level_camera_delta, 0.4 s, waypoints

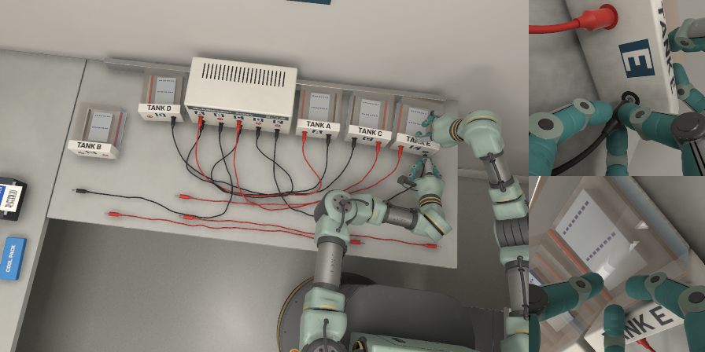R 487 1157 437, -20 92 32, -1 33 -94, 21, tips 0 -21 147, 14 8 145, -17 7 146. L 491 1199 351, 16 46 88, -14 -87 48, 8, tips 0 10 146, 11 -7 146, -11 -6 146. Base. Camera 1242, 0 97 25, 100 0 0

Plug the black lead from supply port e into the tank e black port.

R499511499499501499521t500499501i516509507m496517503 L502500508500501500492t500494497i487505493m513505493 B500500500
